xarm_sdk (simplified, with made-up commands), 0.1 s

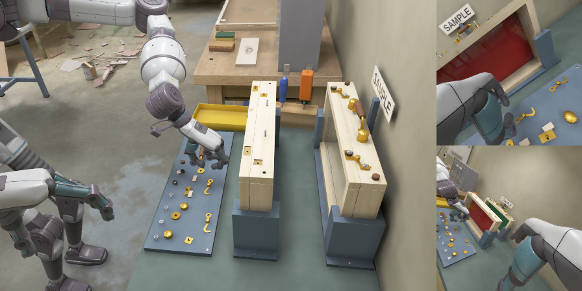R 620 -516 346, 25 15 -96, 84 46 29, 119, tips 21 -14 152, 30 130 154, 6 130 155. L 756 -47 69, 0 1 -100, -100 5 0, 7, tips 24 -38 133, 27 -78 135, 9 -54 93. Base. Camera 952 -829 783, -16 77 -62, 99 15 -6
right.set_servo_cartesian([619.9, -516.0, 346.3, 163.0, -0.5, 119.1])
right.set_gripper_position(850)
right.move_thumb(21.3, -13.6, 151.9)
right.move_index(29.9, 129.6, 153.6)
right.move_middle(5.7, 130.3, 154.5)
left.set_servo_cartesian([755.6, -47.4, 68.6, 179.9, 0.6, -92.9])
left.set_gripper_position(51)
left.move_thumb(24.0, -38.4, 133.4)
left.move_index(26.5, -77.9, 135.5)
left.move_middle(8.8, -54.2, 92.8)
base.move(0.0, 0.0, 0.0)

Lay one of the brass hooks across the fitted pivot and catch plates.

right.set_servo_cartesian([619.8, -515.7, 346.4, 162.9, -0.5, 119.1])
right.move_thumb(21.2, -13.5, 151.9)
left.set_servo_cartesian([755.7, -47.3, 34.1, 180.3, 0.2, -93.5])
left.move_thumb(24.1, -38.9, 133.4)
left.move_index(26.5, -77.5, 135.5)
left.move_middle(8.8, -54.2, 92.9)
base.move(0.1, 0.1, 0.0)
